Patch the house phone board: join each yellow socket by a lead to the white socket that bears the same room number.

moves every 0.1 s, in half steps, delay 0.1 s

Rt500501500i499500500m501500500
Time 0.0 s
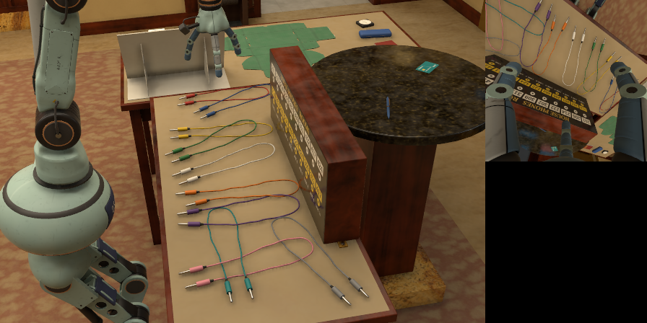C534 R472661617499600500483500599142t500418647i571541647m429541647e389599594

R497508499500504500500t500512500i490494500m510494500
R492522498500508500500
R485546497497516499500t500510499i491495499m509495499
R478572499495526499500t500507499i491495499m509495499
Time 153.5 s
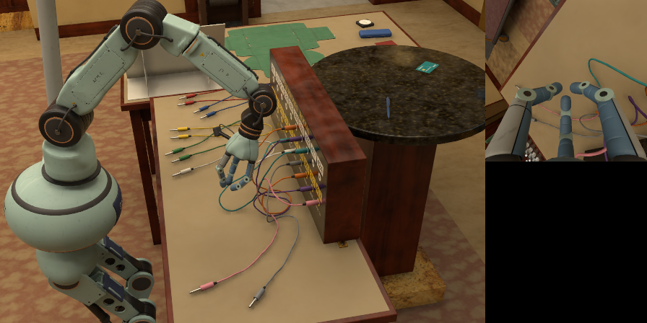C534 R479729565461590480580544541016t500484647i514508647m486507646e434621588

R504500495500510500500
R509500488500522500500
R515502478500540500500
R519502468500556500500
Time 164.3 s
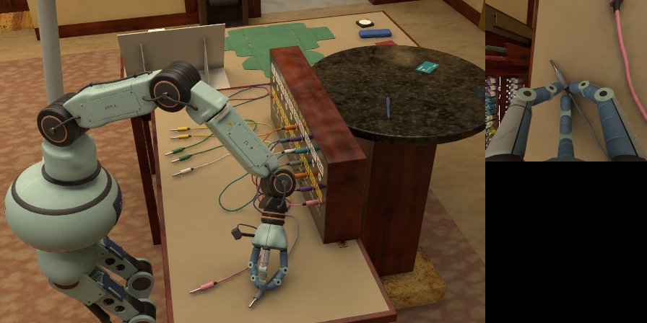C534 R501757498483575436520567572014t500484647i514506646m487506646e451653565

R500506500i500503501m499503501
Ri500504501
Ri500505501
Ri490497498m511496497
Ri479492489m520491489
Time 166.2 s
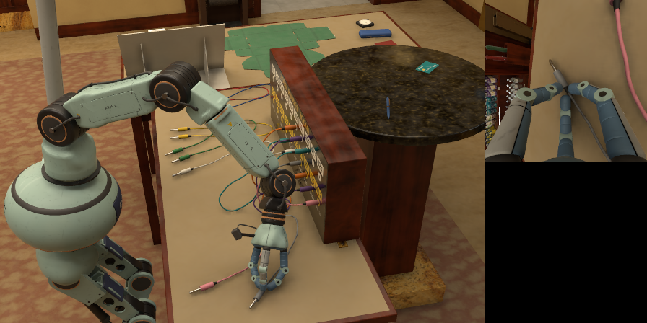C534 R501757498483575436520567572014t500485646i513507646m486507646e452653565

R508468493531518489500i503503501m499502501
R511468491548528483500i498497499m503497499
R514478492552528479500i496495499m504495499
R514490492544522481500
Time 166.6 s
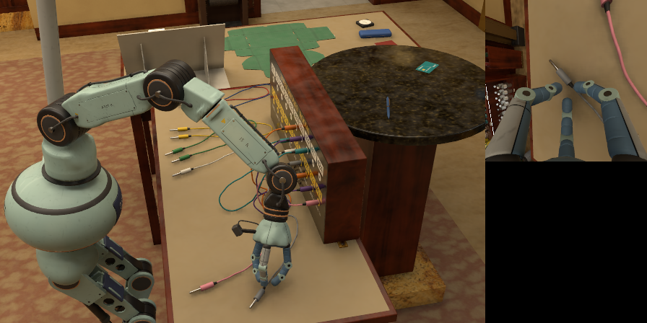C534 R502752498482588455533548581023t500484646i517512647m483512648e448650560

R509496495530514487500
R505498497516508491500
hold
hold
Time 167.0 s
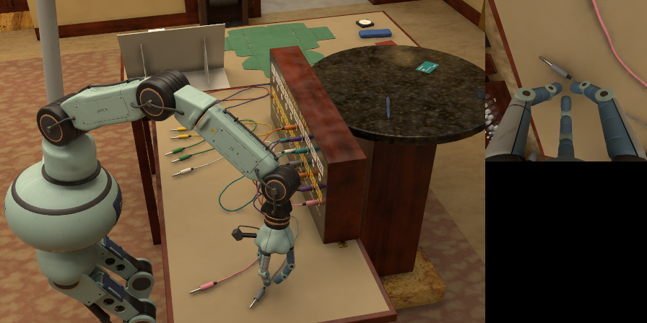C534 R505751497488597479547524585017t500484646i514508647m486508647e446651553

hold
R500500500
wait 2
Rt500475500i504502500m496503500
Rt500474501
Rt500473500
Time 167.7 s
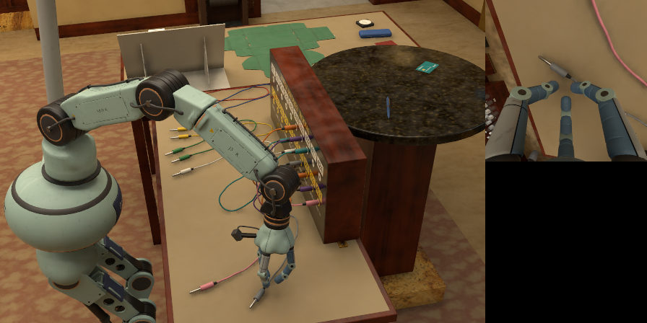C534 R505751497489597479548524585028t500471647i515509647m484509647e446651552

Ri502501500
hold
hold
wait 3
R489502493500502500500
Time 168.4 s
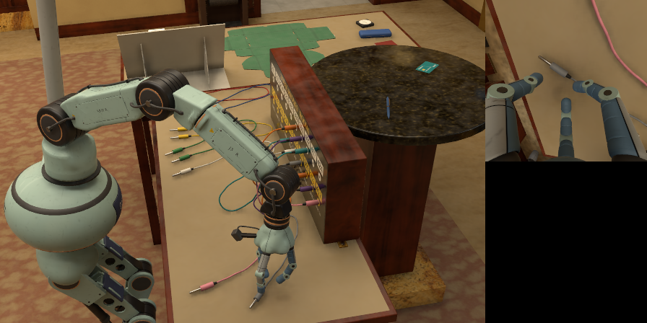C534 R505751497489597479548524585045t500451647i518510647m482511647e446651552

R478504483
R470508476499504503500
R468518477498504504500
R478528483
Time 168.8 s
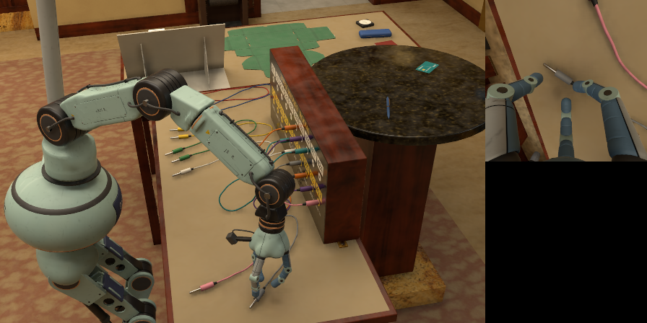C534 R500751494488597479549524584045t500451647i518510647m482511647e444650551

R487534489
R495526496
R499514498
hold
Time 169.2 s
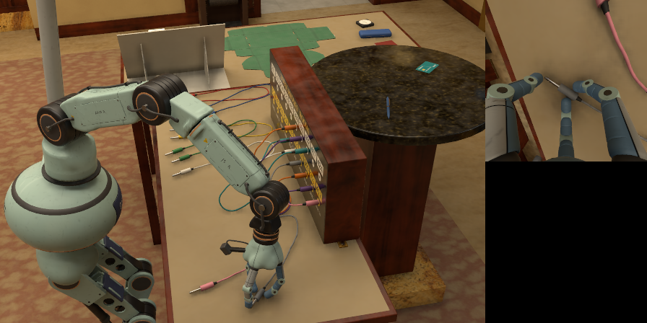C534 R497757492487597478550525583044t500451647i518510646m483510646e444652549

Ri500502501m498501501
Ri500503501m497502501
Ri500504502m497502502
R500508500i491498502m507496502
Ri481491493m518489493
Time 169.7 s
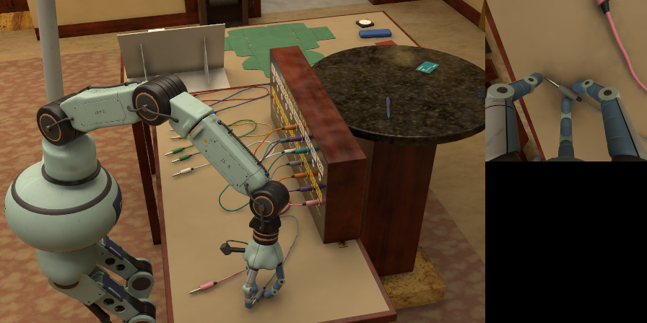C534 R497757492487597478550525583044t500451647i518510646m482510646e444653549

Ri483492493m517490493
R499508498i491497496m511497495
Ri492500498m510501497
hold
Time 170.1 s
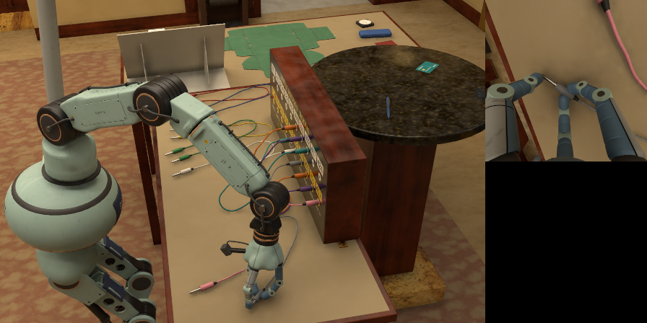C534 R497758492487597478550525583034t500451647i512504646m487503646e444653549

Rm509501497
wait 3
R498492501
R496476500498498501500
R492452502498486501500
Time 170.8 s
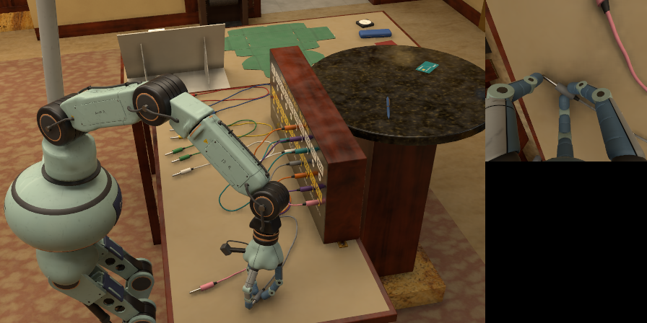C534 R497757492487597478550525583034t500451647i512504647m487504646e444652549

R485442506500470500500
R477476509500458500500
R476520510500456500500
R485542506500468500500i490499496
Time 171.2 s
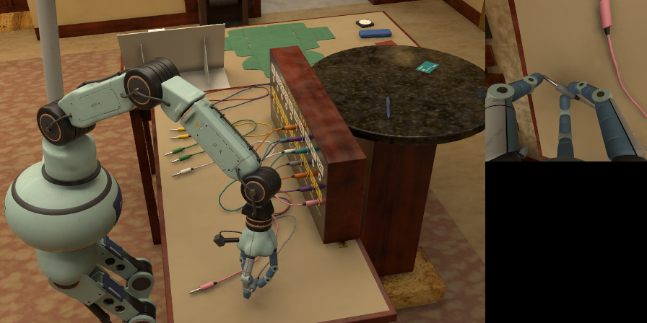C534 R494749493491597476532526591034t500451647i512505647m488504646e440642552

R494542501500486500500
R498530501500496500500
R500516500
R500506500
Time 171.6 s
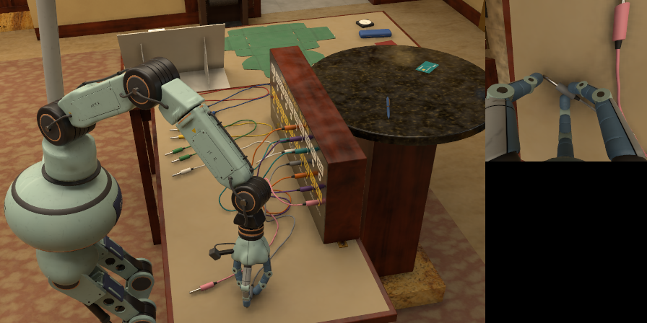C534 R492757493495597475519526595034t500451647i512505647m488504646e440643551

hold
hold
Rt500512500i499501500m501502500
hold
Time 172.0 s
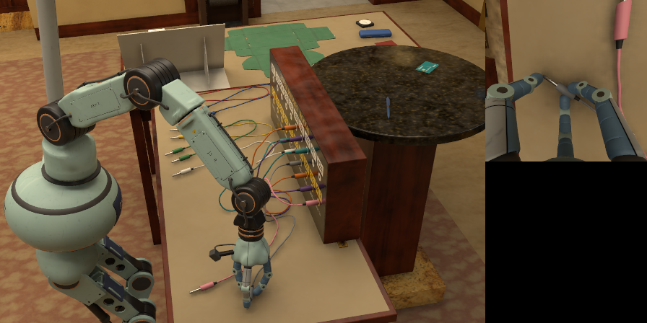C534 R492757493495597475519526595034t500452647i512505647m487504646e440643551

R500500500t500512500
R500496500t500513500
R504486507494500501500t500513500
R508474518483500503500t500514499
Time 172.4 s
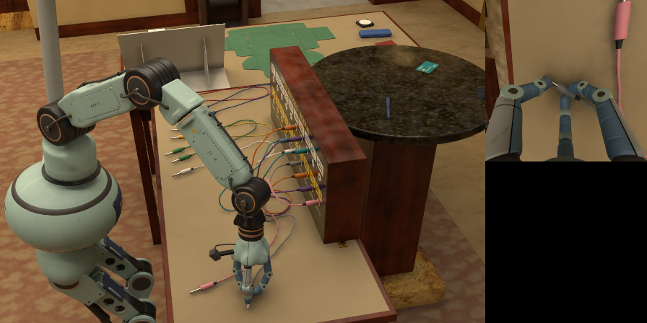C534 R492757493495596474519526595024t500469647i513506647m486506647e440643551

R516474539467500508500t500511499i497500499
R524480558453500511500t500506497i487494493m512495494
R527488558449500509500t500513493i482490487m519490487
R524496549457500506500t500503501i505503501m496503501
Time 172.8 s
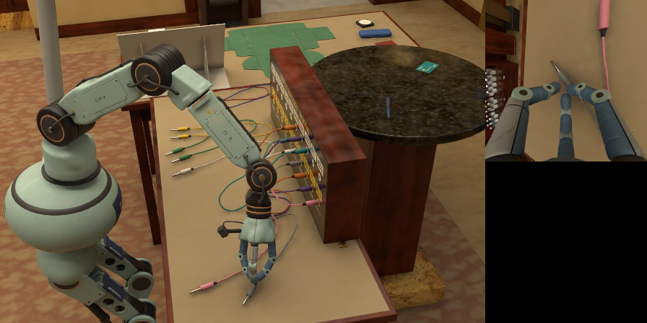C534 R496751502490586450516551584006t500482645i506503644m493504644e443640562

R516500532471500506500
R509500516485500502500m493506504
R503500505493500500500
hold
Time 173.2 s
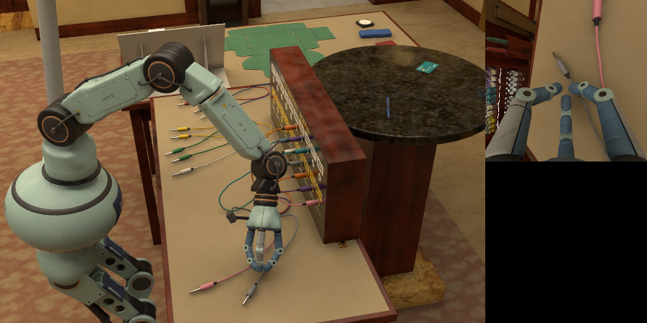C534 R499751507488575435514567573014t500484647i513507646m487507646e448643571

hold
hold
hold
R490502483501508502500
R483508466503516501500
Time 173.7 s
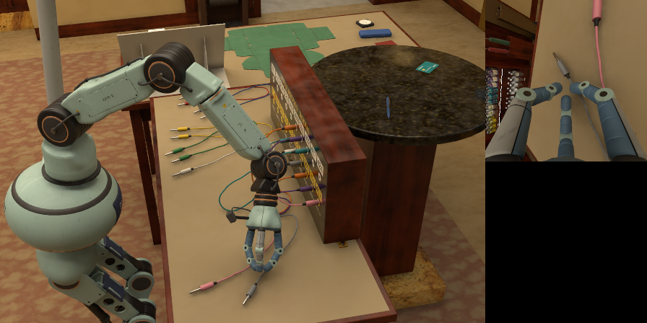C534 R498751507487574434514567573015t500484647i513507646m487508647e448643571

R483524463502518499500
R487538470500514500500
R493534483
R497520495500502500500
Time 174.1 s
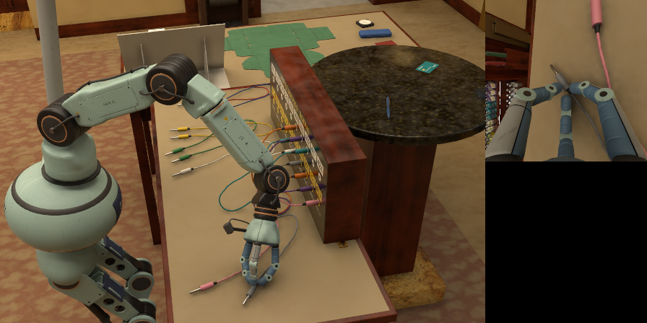C534 R495756500479575437522566571015t500484647i513507646m487508647e450648566

hold
Ri501503501m499503501
hold
Ri502504502
Ri490496497m511496497
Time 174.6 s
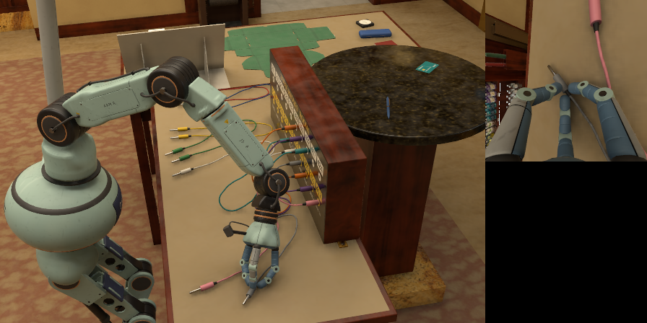C534 R495757500479575437523567571013t500484647i513505645m487505646e450650565

Ri480491490m520492490
Ri483492491m517492491
R500502500t500501499i486495492m514496492
Rt500503499i487498493m513499493
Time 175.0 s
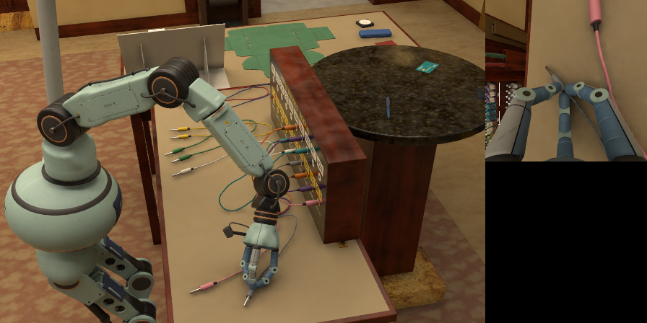C534 R495758500479575437523567571007t500483647i508501644m492501644e450650565

Ri487498493
hold
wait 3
R500484500
R500464500503506501500
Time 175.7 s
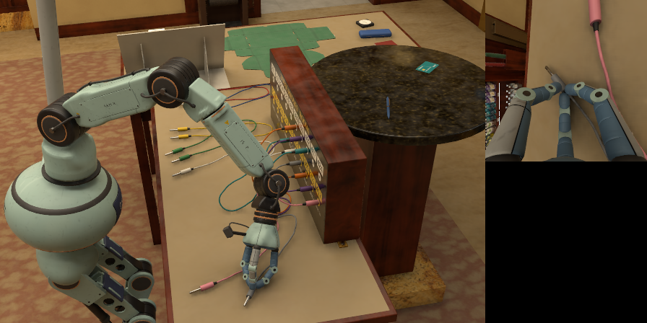C534 R494758500479575437523567571007t500483647i508502645m492502644e451650565

R497438502511518498500
R491420505519532496500t500501500
R488414507526550489500
R486422508531564486500
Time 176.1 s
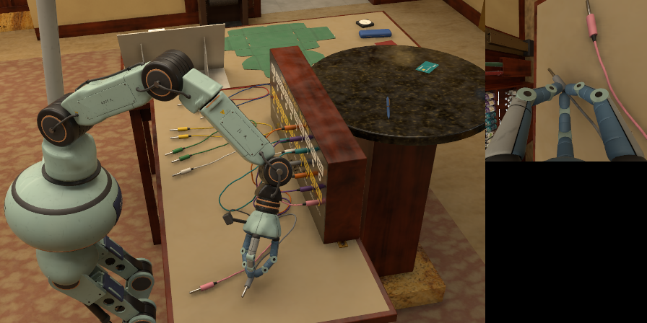C534 R494746501473579445533561572006t500485647i508502645m492502644e447644565

R485432511531572482500
R485440514526576478500
R485450514521578476500
R485454514517580474500
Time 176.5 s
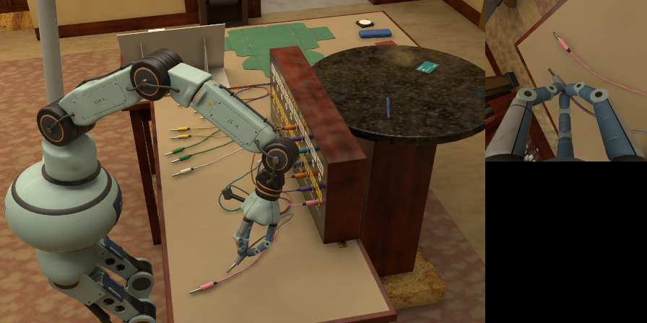C534 R491731504466592479573540555006t500485647i508502645m492502644e442641558

R486462515510580473500
R487464517505582476500
R488466519499584478500
R489468520494582482500
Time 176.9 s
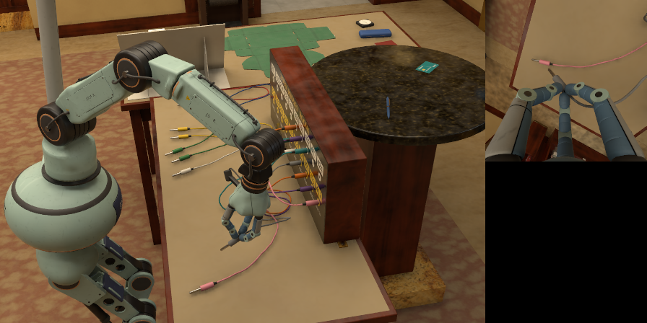C534 R488723509480598503598520504006t500485647i508502645m492502644e434632555

R493470523491582489500
R497472523489584493500
R500476523488584500500
R501478525491584508500
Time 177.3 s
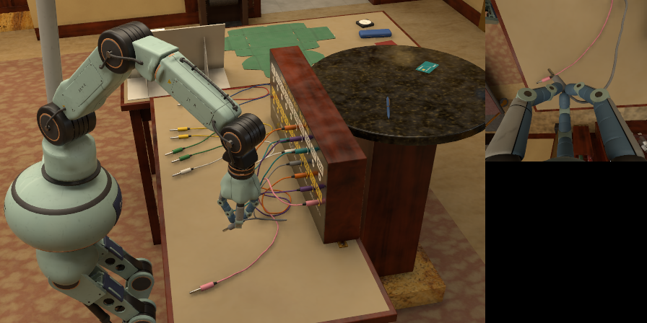C534 R487716513493600505583509445006t500485647i508502645m492502644e427623560

R504478523495584515500
R508480521499584519500
R512484521508582521500
R515486521513582522500
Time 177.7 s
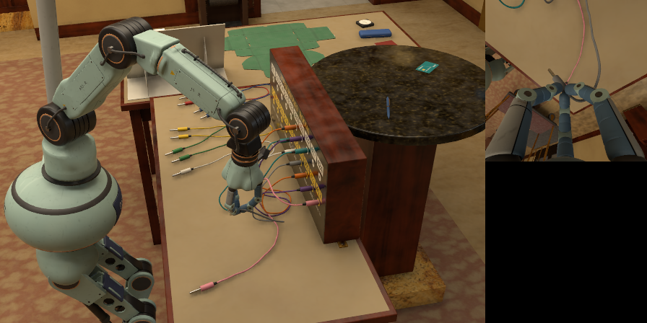C534 R488711518486599506534511407006t500485647i508501645m492502644e428623562

R514488520519580524500
R514488520524580521500
R517492520528578516500
R518494519533578513500
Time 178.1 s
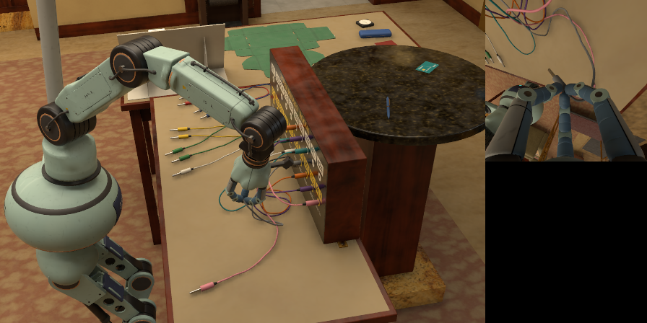C534 R491708524480593530473524407006t500485647i508501645m492502644e434632555

R521496520535578508500
R522498522535578505500
R524500525537578499500
R528504528536576495500
